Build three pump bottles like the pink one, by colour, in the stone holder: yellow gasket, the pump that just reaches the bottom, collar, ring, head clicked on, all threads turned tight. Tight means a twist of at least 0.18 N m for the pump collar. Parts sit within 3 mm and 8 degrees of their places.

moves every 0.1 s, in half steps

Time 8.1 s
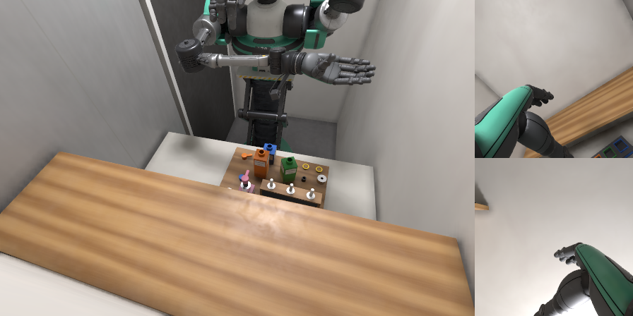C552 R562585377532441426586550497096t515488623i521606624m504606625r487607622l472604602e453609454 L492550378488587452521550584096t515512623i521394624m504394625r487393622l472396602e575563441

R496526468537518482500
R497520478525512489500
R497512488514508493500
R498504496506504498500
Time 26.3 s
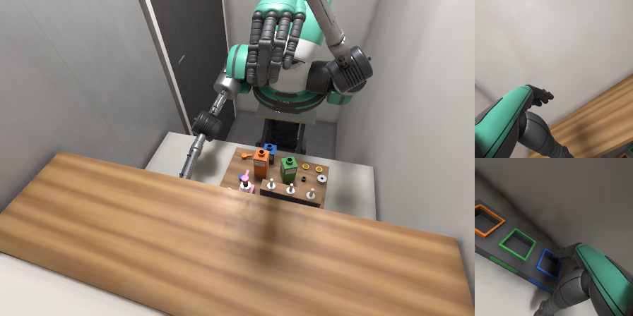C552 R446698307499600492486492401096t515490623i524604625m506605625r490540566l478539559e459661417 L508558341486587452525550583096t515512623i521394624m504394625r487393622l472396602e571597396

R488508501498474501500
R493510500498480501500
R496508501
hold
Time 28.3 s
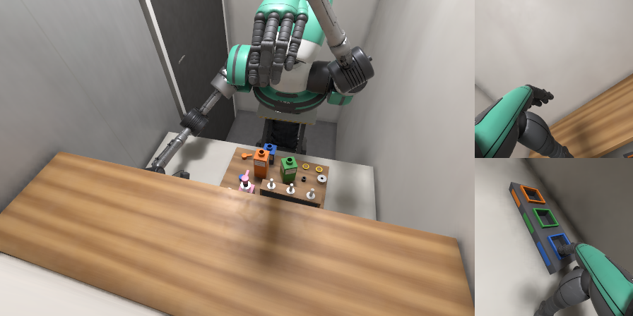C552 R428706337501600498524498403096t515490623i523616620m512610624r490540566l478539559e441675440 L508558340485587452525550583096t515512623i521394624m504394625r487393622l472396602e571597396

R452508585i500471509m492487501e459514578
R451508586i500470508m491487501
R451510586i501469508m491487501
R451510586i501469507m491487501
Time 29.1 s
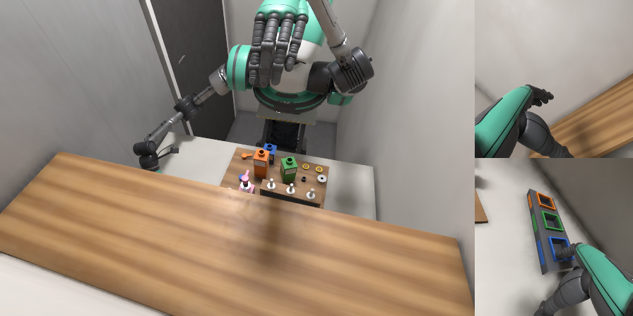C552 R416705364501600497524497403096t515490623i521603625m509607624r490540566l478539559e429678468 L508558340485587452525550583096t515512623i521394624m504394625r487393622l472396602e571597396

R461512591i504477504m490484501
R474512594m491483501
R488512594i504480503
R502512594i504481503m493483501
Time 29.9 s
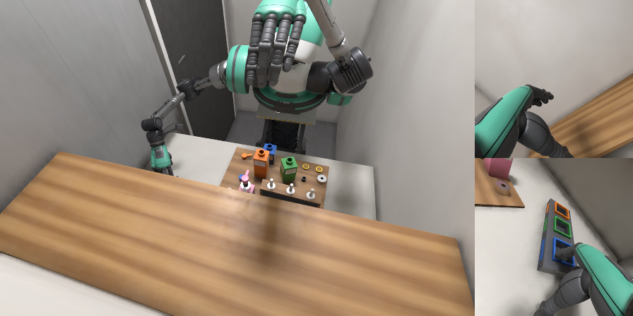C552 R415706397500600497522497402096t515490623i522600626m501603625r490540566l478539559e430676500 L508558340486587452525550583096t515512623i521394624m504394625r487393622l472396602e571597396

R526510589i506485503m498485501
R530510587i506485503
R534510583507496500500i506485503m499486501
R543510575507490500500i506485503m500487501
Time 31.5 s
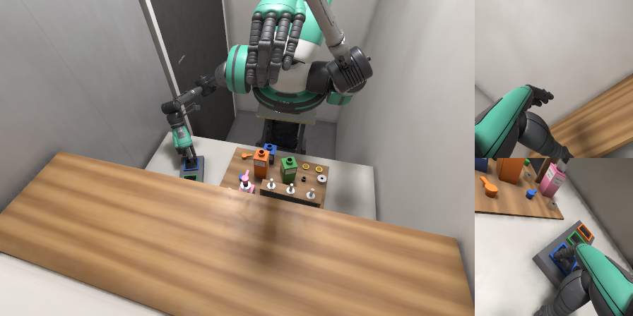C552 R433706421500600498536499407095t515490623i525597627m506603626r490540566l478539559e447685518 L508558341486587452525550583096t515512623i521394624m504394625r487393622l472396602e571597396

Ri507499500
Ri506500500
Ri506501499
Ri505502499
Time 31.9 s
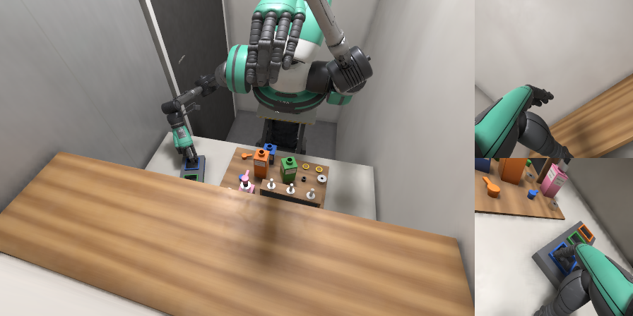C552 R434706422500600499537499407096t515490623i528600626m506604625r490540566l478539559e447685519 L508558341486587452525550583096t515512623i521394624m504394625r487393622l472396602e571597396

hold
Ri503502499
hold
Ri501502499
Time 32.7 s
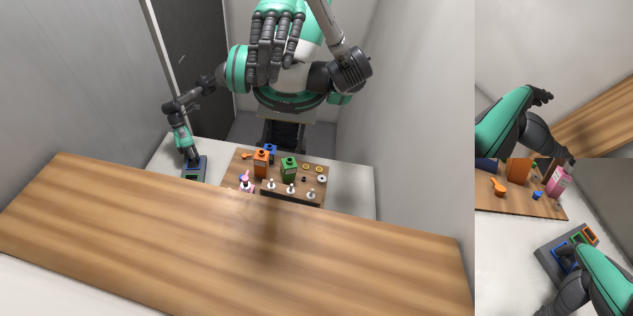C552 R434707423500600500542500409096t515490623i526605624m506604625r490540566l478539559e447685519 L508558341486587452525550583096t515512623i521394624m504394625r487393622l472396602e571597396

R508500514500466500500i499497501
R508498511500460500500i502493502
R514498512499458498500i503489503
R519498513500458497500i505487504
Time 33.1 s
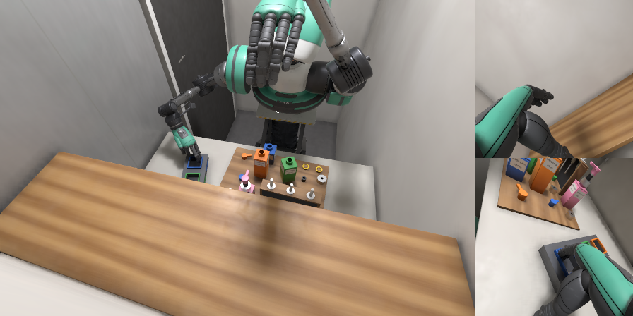C552 R435707424499600499561500421096t515490623i518605623m506604625r490540566l478539559e444683517 L507558340486587452525550583096t515512623i521394624m504394625r487393622l472396602e571597396

R521498512502456499500i506486504
R524500510500456500500i508485504
R531502510500458500500i509488503
R547502511502466499500i510490503
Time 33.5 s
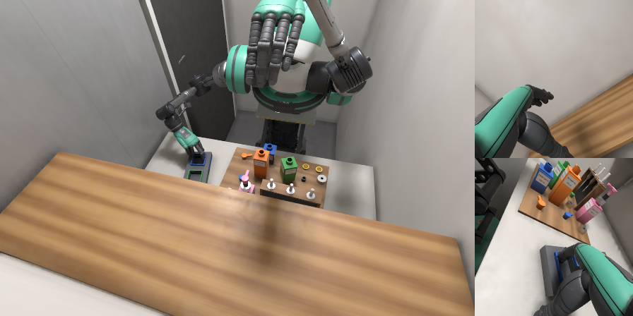C552 R438707424499600499577500436095t515490623i516598625m504601625r490540566l478539559e440680514 L507558340486587452525550583096t515512623i521394624m504394625r487393622l472396602e571597396

R568504513502476499500
R579504515i511494502m503509499
R575506516i511497501m504514499
R552506512i511498500m504518498
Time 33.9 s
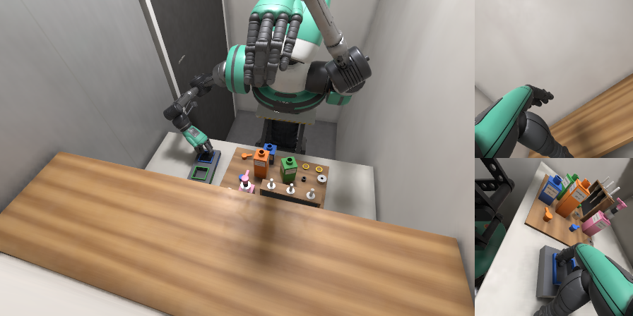C552 R448706425500600498582498443087t515490623i519592627m503592626r490540566l478539559e442682515 L507558341486587452526550583096t515512623i521394624m504394625r487393622l472396602e571597396

R522508511i511499500m505520498
R504504509506490501500i512499500m506523497
R500494507m506523496
R502478506m504521495
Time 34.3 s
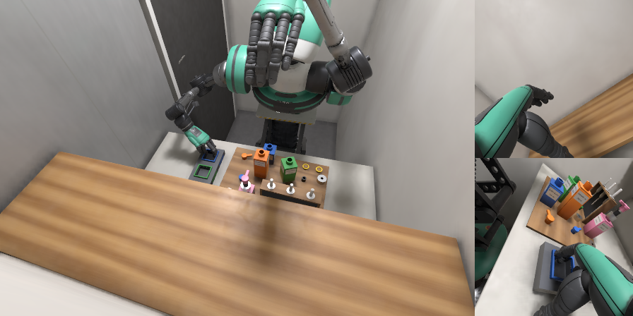C552 R450706425500600499583499444095t515490623i526598626m508601626r490540566l478539559e442682515 L507558341486587452525550583096t515512623i521394624m504394625r487393622l472396602e571597396

R505456507
R506454505i505493501m501515496
R505472507i504495501m500510497
Ri496508499m497491502
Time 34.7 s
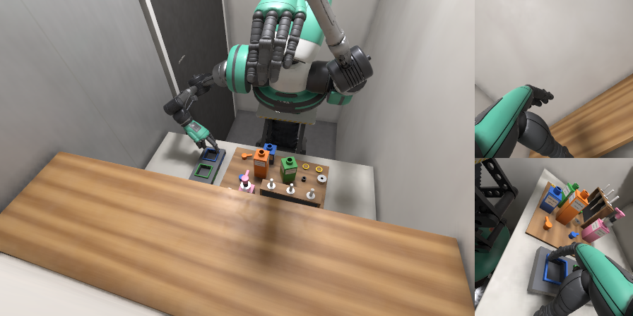C552 R451699426500600500584500446096t515490623i532591627m510619622r490540566l478539559e439680513 L508558341486587452525550583096t515512623i521394624m504394625r487393622l472396602e571597396

Ri494512498m497487503
Ri493511497m497487503
Ri495505498
R500500500
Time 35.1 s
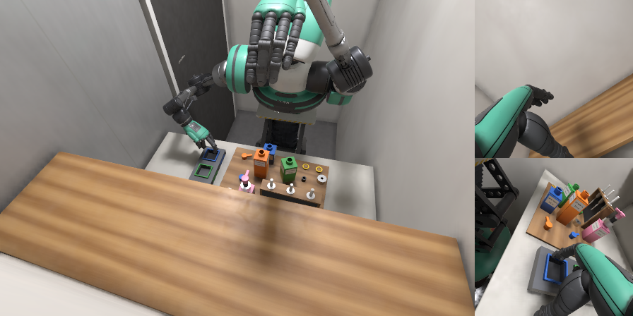C552 R450699426500600500585500447096t515490623i525601626m506605625r490540566l478539559e439680513 L508558341486587452525550583096t515512623i521394624m504394625r487393622l472396602e571597396

Re497490502 L501500502
L500502500
R500500500e502484506 Le504498492
R502502499e505482507 Le505498489
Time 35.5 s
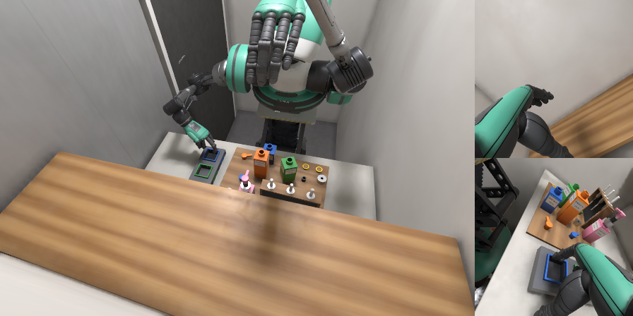C552 R450699426500600500585500447096t515490623i523599626m506604625r490540566l478539559e439678514 L508558341486587452525550583096t515512623i521394624m504394625r487393622l472396602e571597395

Re506476508 Le509494489
Re507476507 L500504500e510496486
Re507470507 Le511494488
Re506466508 Le512492486
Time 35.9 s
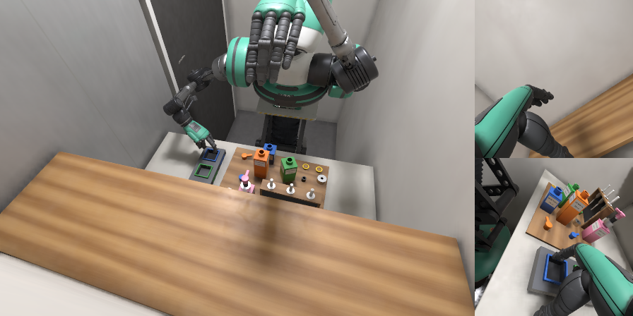C552 R450699426500600500585500447096t515490623i523599626m506604625r490540566l478539559e440673515 L508558341486586452525550583096t515512623i521394624m504394625r487393622l472396602e573596393

Re506464508 Le514492488
Re507464507 Le514492488
Re507462507 Le515490490
Re507462507 L500502500e514490492
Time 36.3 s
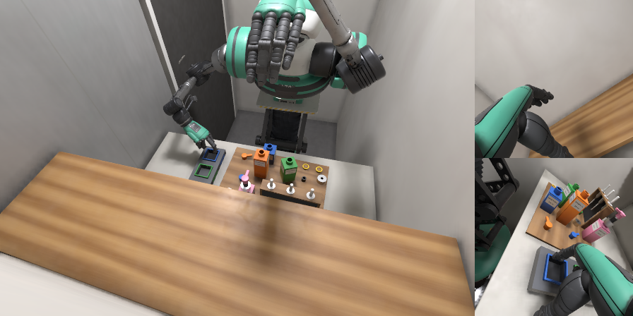C552 R450699426500600500585500447096t515490623i523599626m506604625r490540566l478539559e441665517 L508558341486586452525550583096t515512623i521394624m504394625r487393622l472396602e576594391

Re506462505 Le514490492
Re508464504 Le514488495
Re507464503 L500502500e514488495
Re507464503 Le514488495
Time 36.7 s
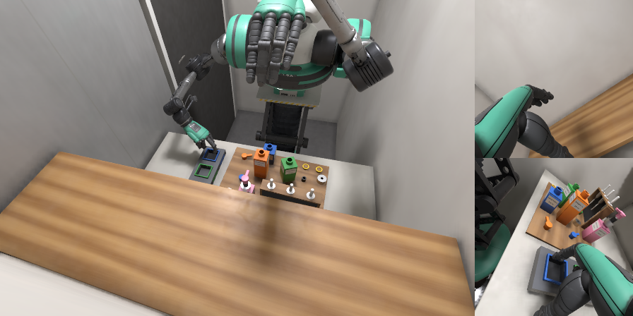C552 R450699426500600500585500447096t515490623i523599626m506604625r490540566l478539559e442657517 L508558341486586452525550583096t515512623i521394624m504394625r487393622l472396602e579591389

Re507464503 Le515486497
R500498500e507466500 L501500502e513484498
Re509468499 Le513486498
Re509468499 Le512486499
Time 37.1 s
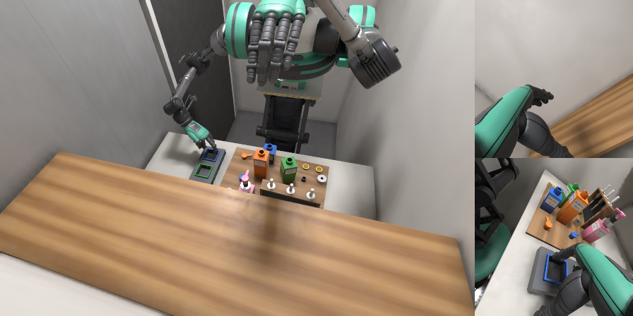C552 R450699426500600500585500447096t515490623i523599626m506604625r490540566l478539559e444650517 L508558341486587452525550583096t515512623i521394624m504394625r487393622l472396602e582589389

Re509470499 L500498500e512486499
Re506476498 Le510488500
Re504482499 Le507490500
R500498500e504486499 Le504492499
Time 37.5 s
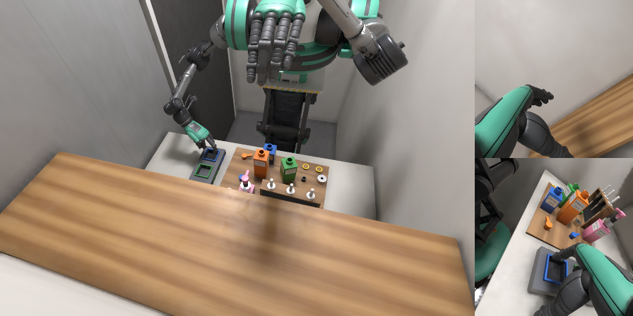C552 R450699426500600500585500447096t515490623i523599626m506604625r490540566l478539559e445645517 L508558341485587452525550583096t515512623i521394624m504394625r487393622l472396602e585586389

Re504488499
L501496502
L501498502
hold
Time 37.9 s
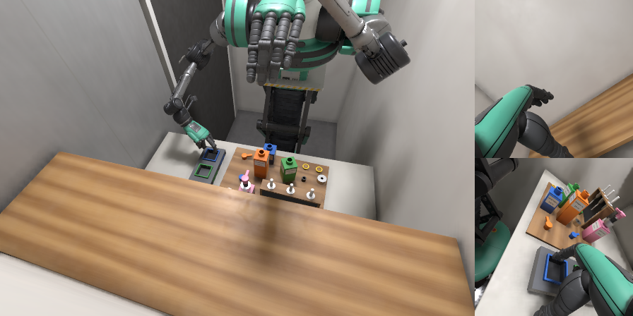C552 R450699426500600500585500447096t515490623i523600626m506604625r490540566l478539559e446644517 L508558341486587452525550583096t515512623i521394624m504394625r487393622l472396602e585586389

hold
hold
hold
B496503500
B488510500
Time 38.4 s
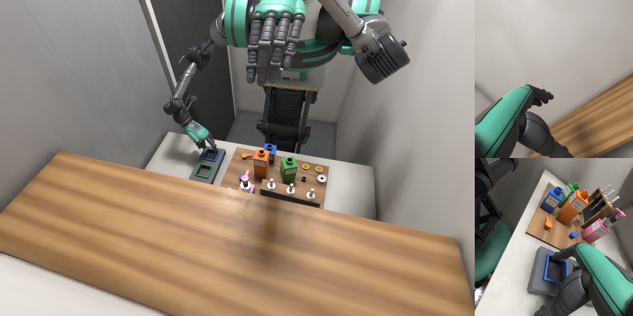C552 R450699426500600500585500447096t515490623i523600626m506604625r490540566l478539559e446644517 L508558341486587452525550583096t515512623i521394624m504394625r487393622l472396602e586586389

B478518499
B474522499
B477520499
B486512500
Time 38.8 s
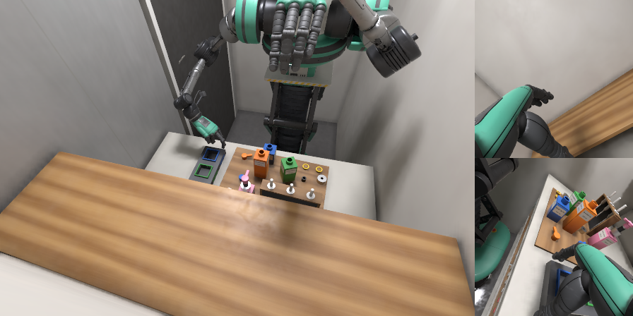C552 R461699434499600500585500447096t515490623i523600626m506604625r490540566l478539559e456644524 L519557349485586452525550583096t515512623i521394624m504394625r487393622l472396602e595585395

hold
hold
hold
hold
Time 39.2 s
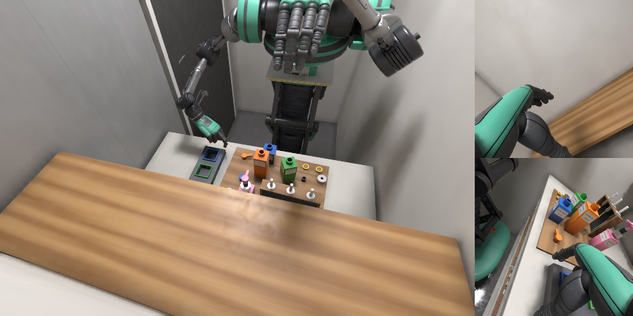C552 R461700433500600500584500446096t515490623i523600626m506604625r490540566l478539559e457644525 L518559348486587452526550583096t515512623i521394624m504394625r487393622l472396602e597586396

hold
hold
hold
hold
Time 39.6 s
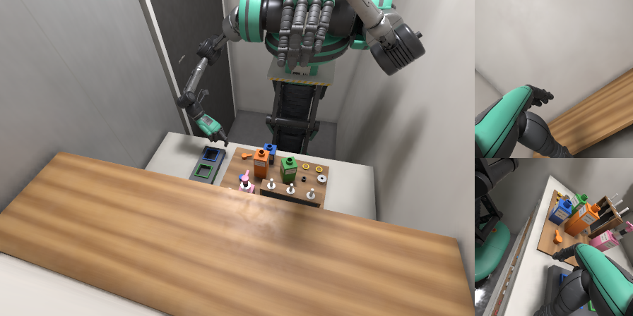C552 R462699434499600500584500447096t515490623i523600626m506604625r490540566l478539559e457644525 L520558350485586452525550583096t515512623i521394624m504394625r487393622l472396602e597585396

hold
hold
R511476495500506500500t500507501i500501499m500496500
R521456485500512500500t500513501i500495499m500491500
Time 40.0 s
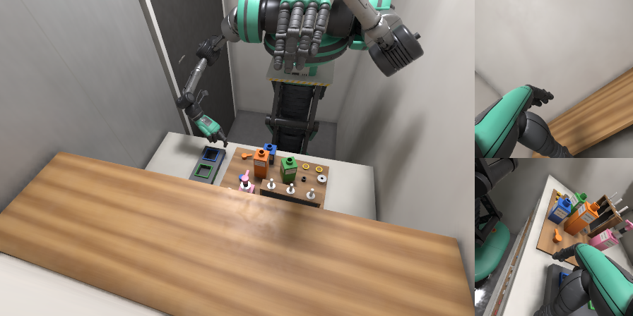C552 R462698434500600500584500445095t515491624i523599626m506604625r490540566l478539559e457643525 L519558349486587452525550583096t515512623i521394624m504394625r487393622l472396602e597586396

R535452473500524500500t500515501i500493499m500488500
R544460462500532500500t500512500m500488500
R552464456500538500500t500505500i501492499m500490500
R552464453500538500500t500503500i501496500m500495500
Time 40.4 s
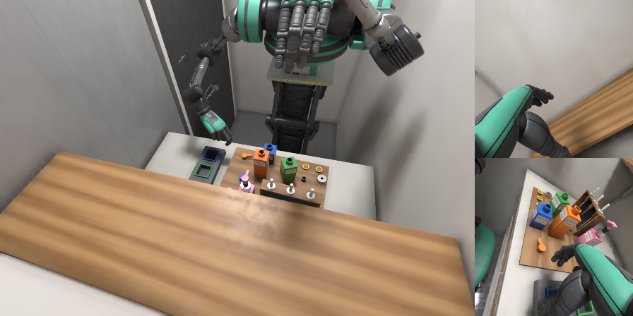C552 R469690428500600500573501432070t515506624i523592625m506591625r490540566l478539559e458645524 L519558349485587452525550583096t515512623i521394624m504394625r487393622l472396602e597585396

R544462454500540500500i500495500m500497500
R532456455500540500500t500506500i500499500r500500499
R522452455499540498500t499500500i500498500r500500499
R518452456499538498500t500499500r500500501
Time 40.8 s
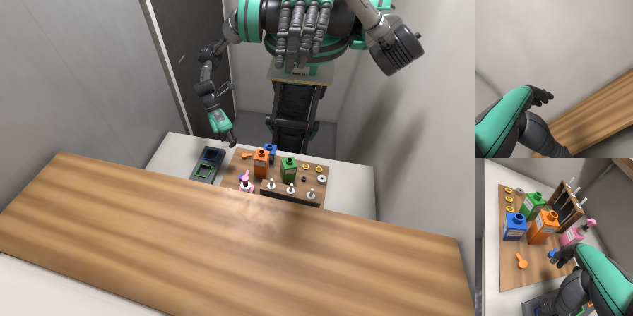C552 R478680417500600500548501412062t515510624i524587625m506586625r490540566l478539559e459648519 L519558349485587452525550583096t515512623i521394624m504394625r487393622l472396602e597585396

R520454456500538500500r500500501e510524456
R529460458500538500500t500499500e516528450
R545468460500538500500e523530447
R559476463500540500500
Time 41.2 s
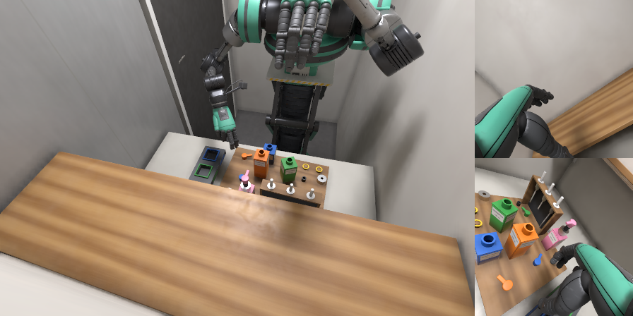C552 R484672408500600501523501403063t515508624i524586625m506586625r490540566l478539559e462654508 L519558349486587452525550583096t515512623i521394624m504394625r487393622l472396602e597586396

R567478463500540500500
R567480463500538500500
R567480463500538500500
R567482463500538500500
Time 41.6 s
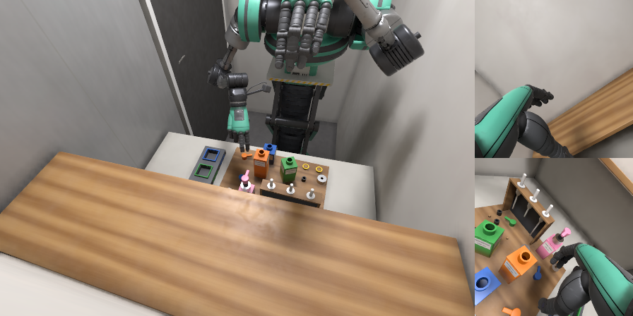C552 R498668401500600501495501400063t515508624i524586625m506586625r490540566l478539559e471660494 L519558349486587452525550583096t515512623i521394624m504394625r487393622l472396602e597585396

R563482465498538501500
R558486468498534501500
R544502476500526500500
R530516484500516500500
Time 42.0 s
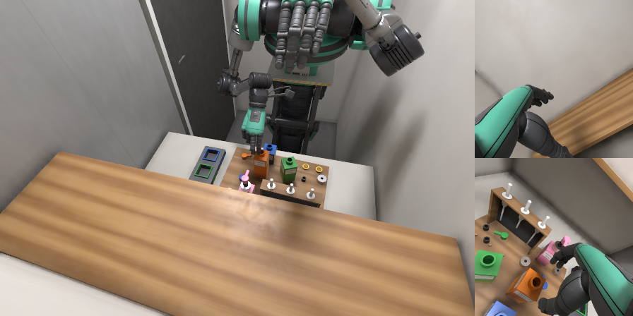C552 R509666394500600500473500404063t515508624i524586625m506586625r490540566l478539559e481662481 L519558349485587452525550583096t515512623i521394624m504394625r487393622l472396602e597585396

R514516492500508500500
hold
hold
hold
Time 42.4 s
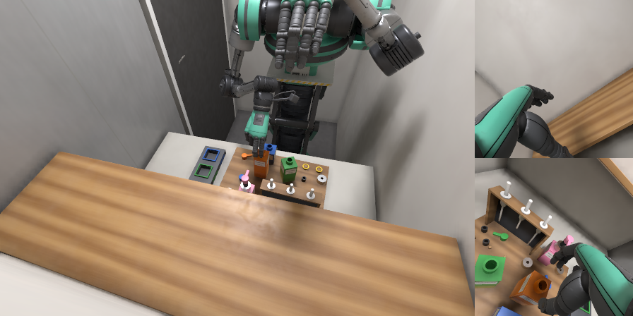C552 R511668393500600500467500405063t515508624i524586625m506586625r490540566l478539559e483663481 L519558349485587452525550583096t515512623i521394624m504394625r487393622l472396602e597585396

R500516503
R498534504
R498546504
R498546501
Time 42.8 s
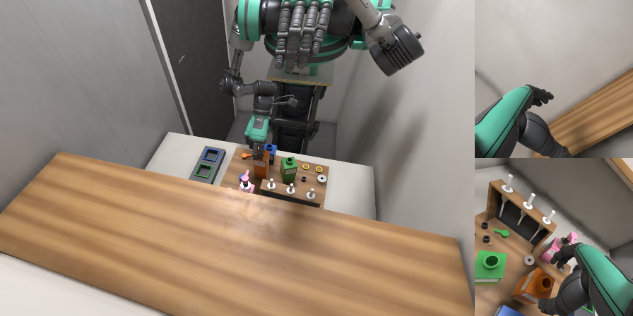C552 R511674393500600500468500405063t515508624i524586625m506586625r490540566l478539559e483664484 L519558349485587452525550583096t515512623i521394624m504394625r487393622l472396602e597585396

R501546502
R500542500
R500534500
R500522500
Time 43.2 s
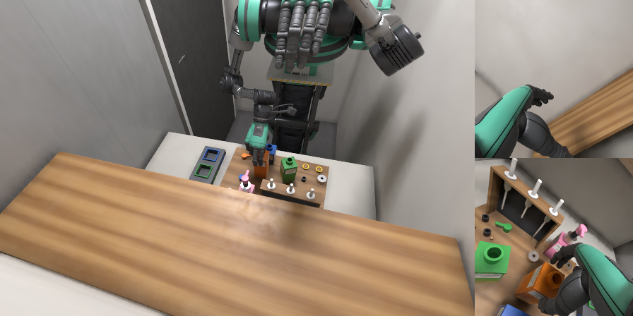C552 R511683393500600500468500405063t515508624i524586625m506586625r490540566l478539559e483664488 L519558349485587452525550583096t515512623i521394624m504394625r487393622l472396602e597585396

R501512502
hold
hold
Rt500502500i500497500m500497500
Rt500505500i500495500m500495500
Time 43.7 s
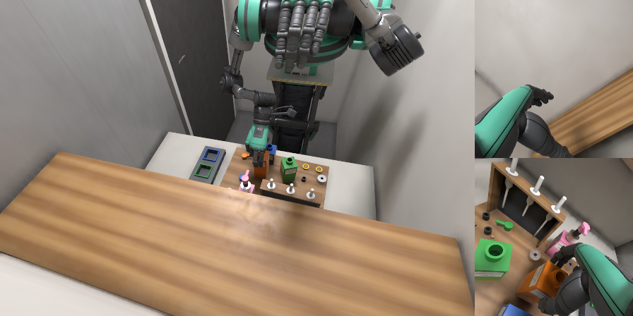C552 R511684394500600500468500405063t515508624i524585625m506586625r490540566l478539559e483664489 L519558349485587452525550583096t515512623i521394624m504394625r487393622l472396602e597585396

Ri500495500m500495500
Rt500504500i500495500m500495500
Rt500504500i500495500m500495500
Rt500504500i500495500m500495500
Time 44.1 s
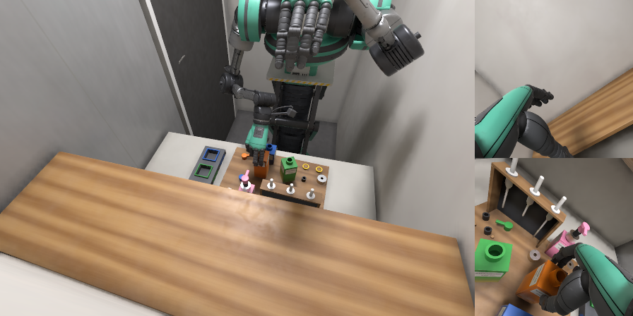C552 R511684394500600500468500405052t515512624i524580625m506580625r490540566l478539559e483664489 L519558349485587452525550583096t515512623i521394624m504394625r487393622l472396602e597585396

Rt500504500i500495500m500495500
Rt500501500i500499500m500499500
Rt500506499i499498499m500498499r500500499
Rt500511499i499496500m500497499r500500497l501501498
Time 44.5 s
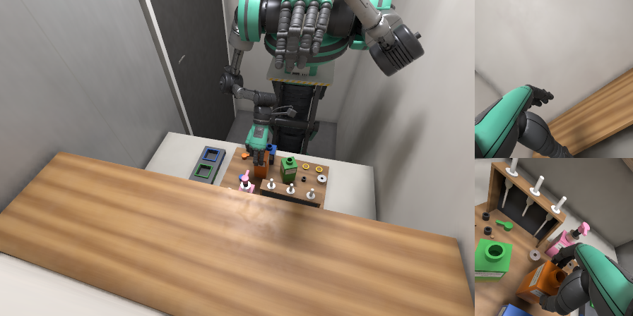C552 R511684394500600500468500405049t515513624i524577625m506577625r490540566l478539559e483664489 L519558349485587452525550583096t515512623i521394624m504394625r487393622l472396602e597585396

Rt501513499m500495499
R500494500i500493500m500494499r500500497l501501497
R500488500t501512499i500492499m500493499r500500497
R500482500r500500497l500500498
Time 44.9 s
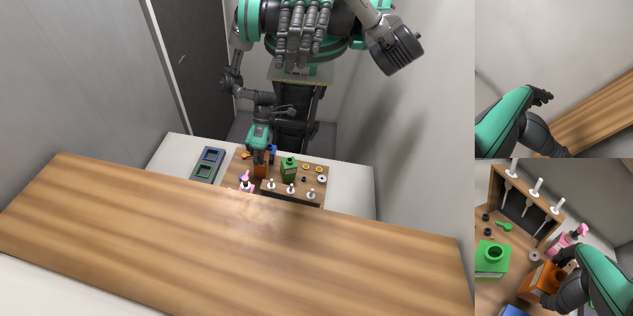C552 R511683393500600500468500405047t515514625i524577626m506577625r490540562l479540556e483664489 L519558349485587452525550583096t515512623i521394624m504394625r487393622l472396602e597585396

R500478500i499493499r500500497l500500498
R500474500
R500474500r500501497l500501498
hold
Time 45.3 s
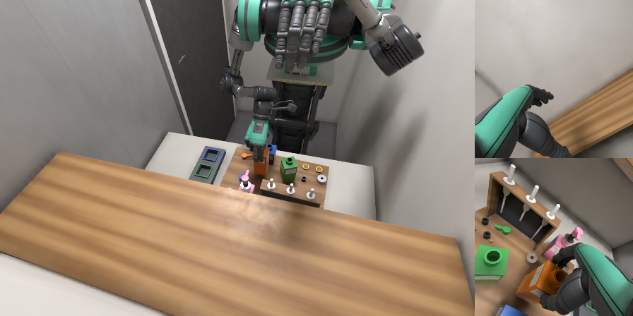C552 R511678393500600500468500405047t515514625i524577626m506577625r490541559l479540553e483664487 L519558349485587452525550583096t515512623i521394624m504394625r487393622l472396602e597585396

R500494500
Rr500501498l500501498
hold
R497498500
R480490497r499501499
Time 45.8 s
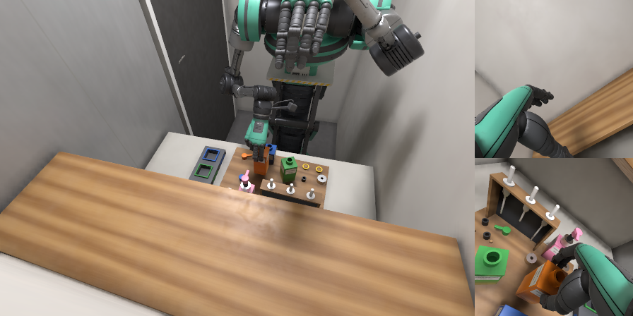C552 R511678393500600500468500405047t515514625i524577626m506577625r490542557l478542551e483664486 L519558349485587452525550583096t515512623i521394624m504394625r487393622l472396602e597585396

R459480490
R433482481
R414488475
R402492472
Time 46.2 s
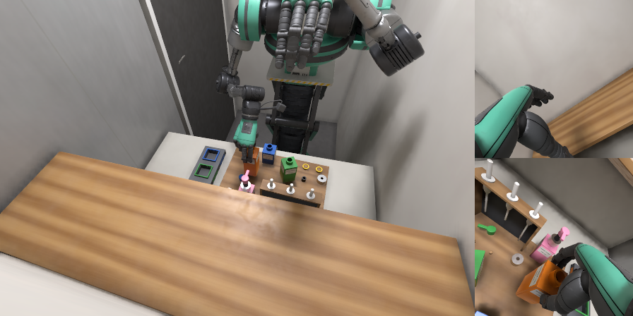C552 R501675391500600500468500405047t515514625i524577626m506577625r490542556l478542551e478662485 L519558349485587452525550583096t515512623i521394624m504394625r487393622l472396602e597585396

R400492473
R400494473
R402492472499498498500
R402494472
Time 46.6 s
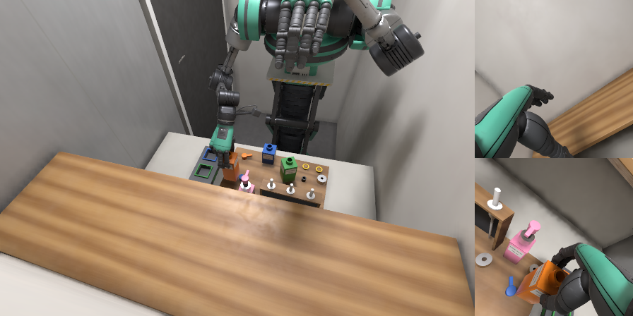C552 R480673385500600501468501405047t515514625i524577626m506577625r490542556l478542551e471658484 L519558349485587452525550583096t515512623i521394624m504394625r487393622l472396602e597585396

R402492472
R400494473
R400494473
R408496474
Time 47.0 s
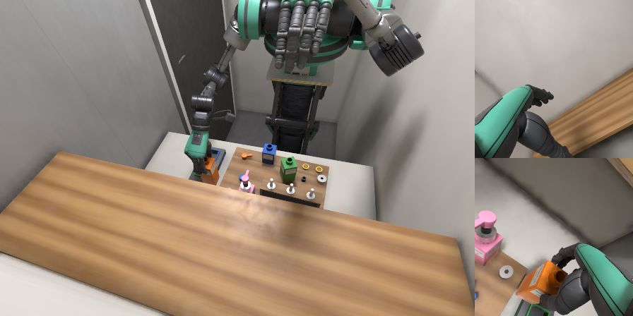C552 R460672379501600501469501405047t515514625i524577626m506577625r490542556l478542551e465653481 L519558349485587452525550583096t515512623i521394624m504394625r487393622l472396602e597585396

R417498476498498501500
R436506482
R456514490
R479512495
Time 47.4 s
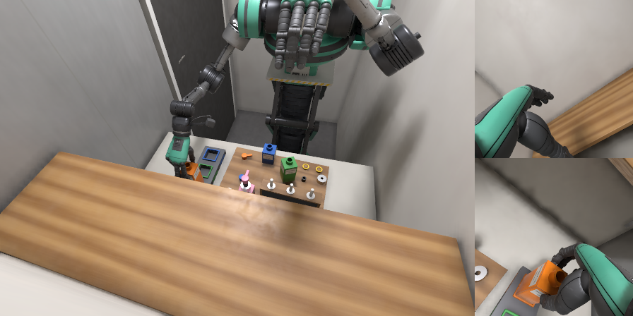C552 R444673374501600500470501405047t515514625i524577626m506577625r490542556l478542551e462649477 L519558349485587452525550583096t515512623i521394624m504394625r487393622l472396602e597585396

hold
R500500500
hold
hold
R503502500
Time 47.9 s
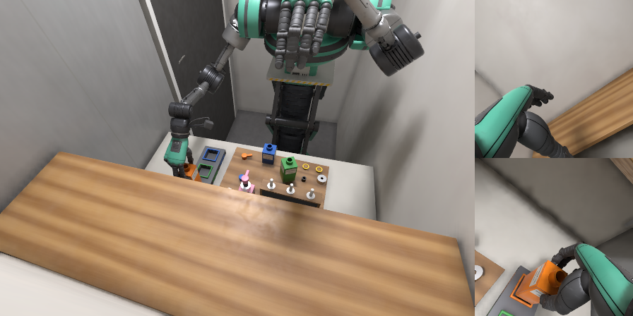C552 R442674374501600500470500405047t515514625i524577626m506577625r490542556l478542551e462649477 L519558349485587452525550583096t515512623i521394624m504394625r487393622l472396602e597585396

R504506499
R504510499
R502510499
R500512500
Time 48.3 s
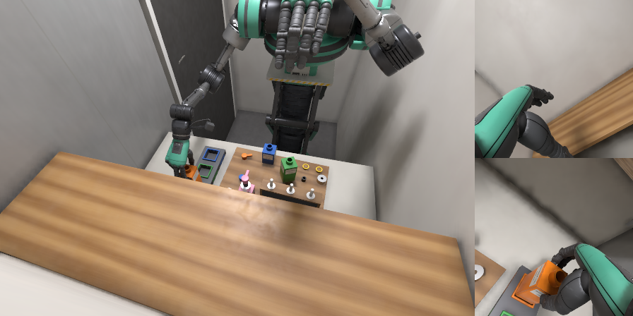C552 R443676374501600500470500405047t515514625i524577626m506577625r490542556l478542551e462650478 L519558349485587452525550583096t515512623i521394624m504394625r487393622l472396602e597585396

R500512500
R501508502
hold
hold
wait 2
